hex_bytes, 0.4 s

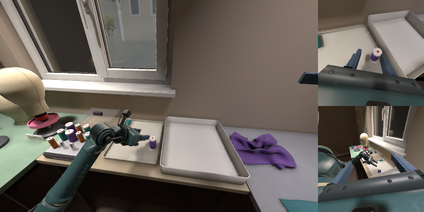R 251 63 143, -87 7 49, 48 -17 86, 110. L -80 382 387, 51 60 61, 76 2 -66, 54. Base. Camera 493, 0 50 87, 100 0 0

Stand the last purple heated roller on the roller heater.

8008008008008008000008708F08CF79F7A082182F800800800
